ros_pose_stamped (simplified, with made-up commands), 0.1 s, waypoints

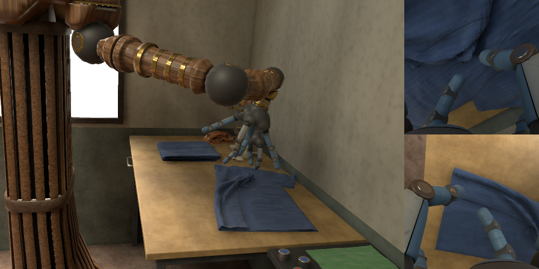R 578 -216 1079, -35 1 -94, 54 82 -19, 35, tips 0 -28 179, 146 0 157, 0 27 179, -146 0 157. L 812 197 878, 0 0 -100, 0 100 0, 40, tips 0 30 179, 146 0 158, 0 -30 179, -146 0 158. Base. Camera 141 -1437 1484, 23 94 -26, 97 -22 7
right_pose: {position: {x: 0.5784, y: -0.2156, z: 1.0792}, orientation: {x: -0.297, y: -0.939, z: 0.050, w: 0.168}}
right_gripper: {position: 0.0350}
right_thumb: {thumb_x: 0.0000, thumb_y: -0.0277, thumb_z: 0.1787}
right_index: {index_x: 0.1462, index_y: 0.0000, index_z: 0.1575}
right_middle: {middle_x: -0.0004, middle_y: 0.0269, middle_z: 0.1785}
right_ring: {ring_x: -0.1463, ring_y: 0.0000, ring_z: 0.1572}
left_pose: {position: {x: 0.8119, y: 0.1975, z: 0.8780}, orientation: {x: -0.001, y: 1.000, z: -0.001, w: 0.001}}
left_gripper: {position: 0.0398}
left_thumb: {thumb_x: 0.0000, thumb_y: 0.0298, thumb_z: 0.1787}
left_index: {index_x: 0.1459, index_y: 0.0000, index_z: 0.1577}
left_middle: {middle_x: 0.0000, middle_y: -0.0296, middle_z: 0.1790}
left_ring: {ring_x: -0.1459, ring_y: 0.0000, ring_z: 0.1577}
base: {forward: 0.0000, left: 0.0000, turn_left: 0.000}

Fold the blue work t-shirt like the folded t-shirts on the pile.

right_pose: {position: {x: 0.5784, y: -0.2155, z: 1.0792}, orientation: {x: -0.297, y: -0.939, z: 0.050, w: 0.168}}
right_gripper: {position: 0.0358}
right_thumb: {thumb_x: 0.0000, thumb_y: -0.0285, thumb_z: 0.1789}
right_index: {index_x: 0.1461, index_y: 0.0000, index_z: 0.1576}
right_middle: {middle_x: -0.0004, middle_y: 0.0268, middle_z: 0.1786}
left_pose: {position: {x: 0.8082, y: 0.1960, z: 0.8493}, orientation: {x: -0.002, y: 1.000, z: -0.001, w: 0.001}}
left_gripper: {position: 0.0389}
left_thumb: {thumb_x: 0.0000, thumb_y: 0.0299, thumb_z: 0.1787}
left_index: {index_x: 0.1461, index_y: 0.0000, index_z: 0.1578}
left_middle: {middle_x: 0.0000, middle_y: -0.0296, middle_z: 0.1783}
left_ring: {ring_x: -0.1461, ring_y: 0.0000, ring_z: 0.1578}
base: {forward: 0.0001, left: 0.0000, turn_left: 0.000}
